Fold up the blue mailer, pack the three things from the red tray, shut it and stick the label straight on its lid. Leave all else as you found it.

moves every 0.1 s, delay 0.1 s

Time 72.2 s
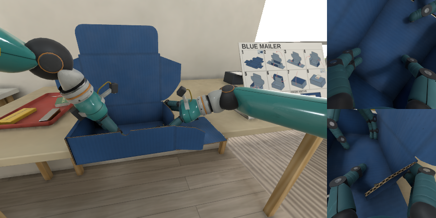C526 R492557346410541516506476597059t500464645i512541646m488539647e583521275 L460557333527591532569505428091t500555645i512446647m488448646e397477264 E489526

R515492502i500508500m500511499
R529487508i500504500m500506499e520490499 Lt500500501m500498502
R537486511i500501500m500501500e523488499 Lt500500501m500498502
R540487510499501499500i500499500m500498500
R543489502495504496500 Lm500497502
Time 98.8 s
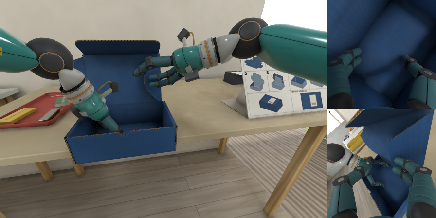C526 R485519338412538529544545577055t500463646i512536647m488534646e594511278 L461557333528591532569505427091t500554645i512447647m488446645e397478264 E489526

R519498474i500498500
R524496469
R518497475
R508500489i500500499
Ri500501500
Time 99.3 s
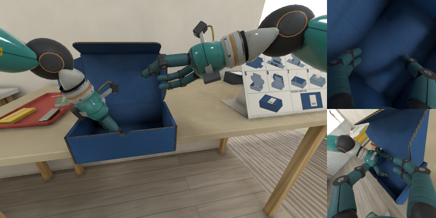C526 R494517326412538529545545577054t500463646i512534646m488535646e606510269 L461557334528591532568505427091t500554645i512447647m488446645e397478264 E489526

Rm500501500
hold
Ri500501500
hold
R500501502
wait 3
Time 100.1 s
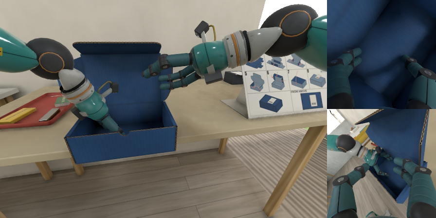C526 R494517326412538529545545577055t500463646i512535647m488535646e606510269 L461557333528591532568505427091t500554645i512447647m488446645e397478264 E489526

R501501497t500492500i500508500m500509500 L499510497
R503501492t500483500i500517500m500517500 L500501497499500500500t500500501i500499500m500501502
R505500490t500484500i500516500m500516500 L500488497t500502500i500498500m500501502
R504501489500499499500i500511500 L499474496500501499500m500501501
R502504492502499494500 L496463489501499496500
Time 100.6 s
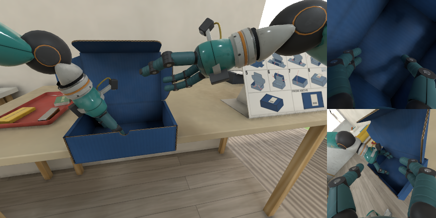C526 R496516321412538528544545578087t500447646i512551647m488551646e609509267 L461550332528591532568504427092t500555646i512446647m488446647e395474263 E489526

R499509496503498489500m500502500 L491463479502496491500
R496511500504498485500 L488462473504494487500
R495513502505497482500 L485464469505492484500e460484458
R492514503505496480500 L478466470505491481500
R490515504504496480500 L470471475505492479500
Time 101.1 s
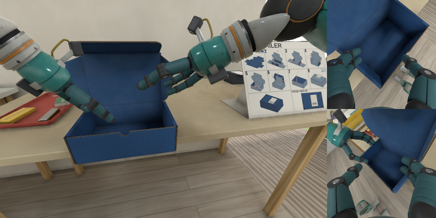C526 R494522321424559528550524583090t500446646i512553647m488553646e604504275 L454529318544578543576493435092t500555645i512446647m488446647e375465243 E489526

R487515505503496481500 L462481483504493479500
R485514505502495483500 L456488490504494479500e476508447
R485516507501494484500 L456491500504495480500e483523456
R485520510500494483500 L457491510504496481500e490532468
R485527514499493482500 L460491522503497482500e497538485
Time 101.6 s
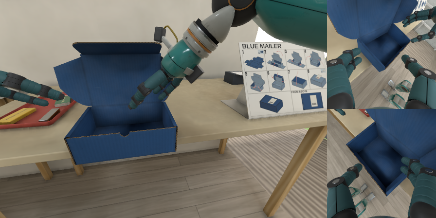C526 R487531325444579524546506588090t500446646i512553647m488553646e589498287 L432520315564555554575469442093t500555645i512446647m488446647e364471218 E489526

R485530519500492482500 L465488535502497483500e505538504
R488537519499493484500 L474492537501498486500
R491538516500495488500 L482494531501499490500
R495541509500497492500 L489498519500499494500
R498539504 L495499508500499497500
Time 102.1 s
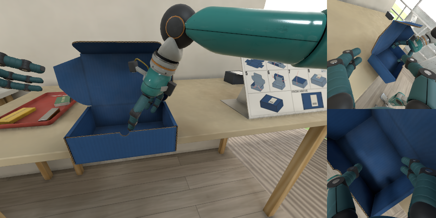C526 R482549333464591518536496593090t500446646i512553647m488553646e571498292 L419515331573538557569454443093t500555645i512446647m488446647e367485224 E489526

R500533501e496512495
R501525499
R500518500
R501519499
R501522499
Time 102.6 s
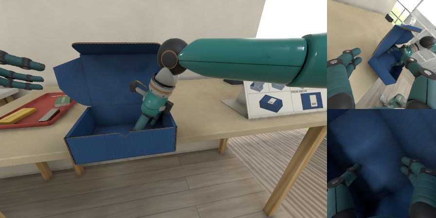C526 R482559334463591519536495593090t500446645i512553647m488553646e570502291 L418515331573537558568454444093t500555645i512446647m488446647e367486224 E489526

hold
hold
Rm500500502
hold
hold
Rm500499503
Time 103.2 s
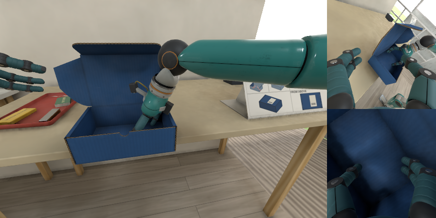C526 R481559334463591518536496593090t500446645i512553647m488554645e570502291 L418516331573537558568454444093t500555645i512446647m488446647e367486225 E489526

L498498504
Rt500500502
L499499503
Rt500500502m500499502
hold
L499500505t500495500i500503500m500504500
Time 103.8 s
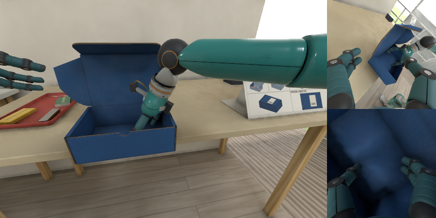C526 R482558334463591519536495593090t500446646i512553647m488553647e570502291 L418515332573537558568454444093t500555645i512446647m488446647e367486225 E489526

L501502515t500487500i500511500m500512500
R500521499 L504505526i500511500m500512500
R500520499 L508505530i500511500m500510500
R500519499 L512504526500500501500t500496500i500505500
L516503517t500505500i500502500
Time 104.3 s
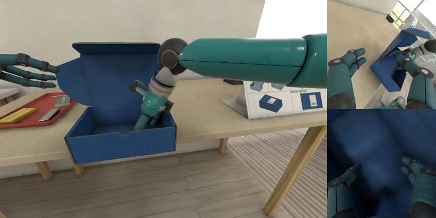C526 R482558334463591519536495593090t500446646i512553647m488553647e570502291 L422517342573538557568454444068t500543645i512458647m488458647e373489235 E489526

L520501507t500493500i500510499m500511499
Rt500499500 L520501498t500499500i500501500m500501500
L518501492t500489499i500507499m500506499
Rm500500501 L511501482t500501500i500496500m500495500
L506501473i500497500
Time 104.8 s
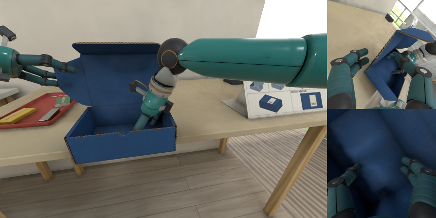C526 R482558334463591519536495593090t500446646i512553647m488553647e570502291 L432516339572538558569454444057t500537645i512464646m488464646e372488233 E489526

L507503469
L509505472m500498500e489493479
L506504484e494495488
Rm500500501 Le498499496
Rm500500501 L500502501m500503500
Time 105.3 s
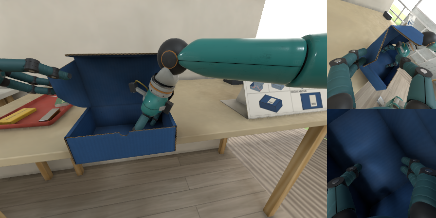C526 R482558334463591519536495593090t500446645i512553647m488553647e570502291 L435517327572538558569455444066t500541646i512460647m488456646e367485225 E489526

Rm500500501
Rm500501500 L501502500m500504500
Rm500501500 L510503494m500505500
Rm500501500 L520503489500501500500
Rm500500501 L527500495m500505500
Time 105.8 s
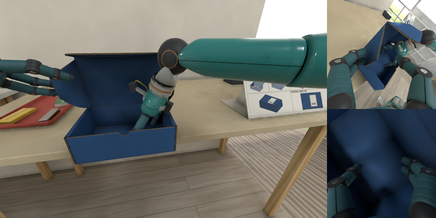C526 R482558334463591518536496593090t500446645i512553647m488553646e570502291 L439518324573538558569455443066t500541646i512460647m488457647e367484224 E489526

Rm500500501 L530497506m500506500
L528495517m500507500
L525496524m500504500
L522499530m500499500e516498532
L517500528i500504500m500497500
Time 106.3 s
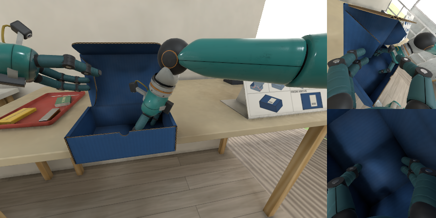C526 R482558334463591518536496593090t500446645i512553647m488553646e570502291 L453516333573537557568455443064t500541646i512457646m488462647e372482237 E489526

L506499504i500504500
L495497477
Rm500500501 L489496463
L490496464
L494498480
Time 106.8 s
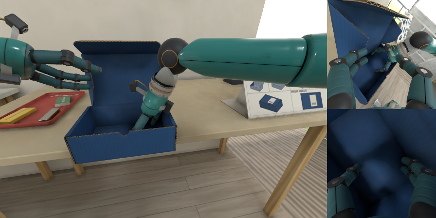C526 R482558334463591518536496593090t500446645i512553647m488553646e570502291 L452513322573538558569455443064t500541646i512461646m488460647e368476229 E489526

Rt500500501 L497500495i500499500
L500502501
hold
hold
R501517499t500499501i500501500 L494501496t500503500i500496500m500497500
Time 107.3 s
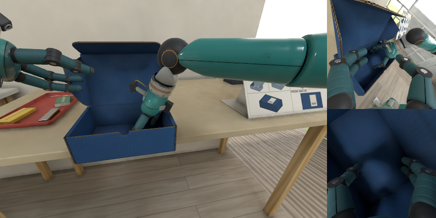C526 R482558334463591518536496593090t500446646i512553647m488553646e570502291 L452513320573537557568455443064t500541646i512460646m488460647e367476228 E489526

R501515500m500500502 L489501490499499500500t500505500i500494500m500495500
R500514502 L484500488499497501500m500495500
R499512505t500499500 L482498490499495502500i500497500
R499512507 L484499494498494503500
R498512508m500503501 L487499498499494503500
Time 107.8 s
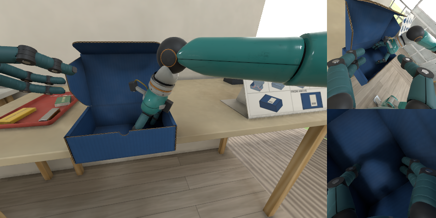C526 R481558336464591519536495593093t500443645i512553647m488551647e569501292 L444512314568540561573456448074t500546646i512455646m488455647e364468220 E489526

R499512508t500503500 L489499500499495503500
R500512507t500504500m500503500 L489500501498494504500e502473500
R501512507t500505500m500503500 L489499501498494504500e504466504
R501511507t500506501m500503500 L491498499498496502500
R501511507t500507501e496504499 L491500498498496502500e499495493
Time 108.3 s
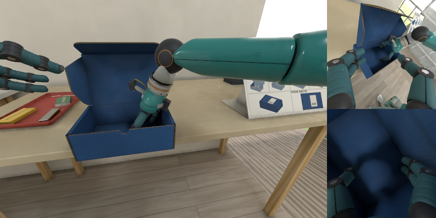C526 R480559339464591519536495593094t500442645i512553647m488554647e566501292 L439511314559545567580460456074t500546646i512455646m488455647e365454219 E489526

R501511507e496501500 L490500500499494503500e496507490
R501511507t500507501 L490500501499494503500e496509490
R502511507t500507501i500502499 L489498502499493503500
R502511507t500507501m500499500 L489498501499494503500
R501511509t500507501 L488499500499494503500
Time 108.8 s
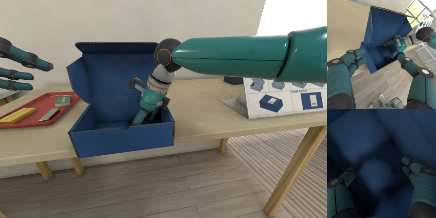C526 R480559342463591519536495593093t500444645i512552647m488555647e564500292 L433509313550549572586464465074t500546646i512455646m488455647e363457214 E489526

R500511514 L480497500498490505500
R499511518t500507502 L473495500497485508500
R499511519500500499500i500504500m500498501 L471493500497484509500
R499510519 L471494500497484508500
R499511520t500507501i500505500 L471494500497484508500
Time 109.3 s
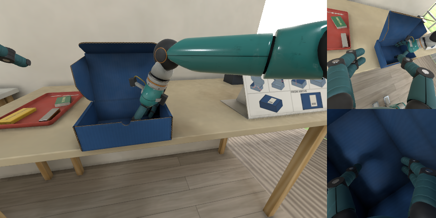C526 R478559349463591518535496594092t500445646i512552647m488555646e558498294 L419506312524557579596475490074t500546646i512455646m488455647e362455208 E489526

R499511520m500497501 L471495499497485509500
R499511520i500505499 L471494500498485509500
R499510520i500505499m500496501 L472494500497484508500
R499510520 L472494500497484508500
R499510520t500507500m500495501 L472494500497485508500
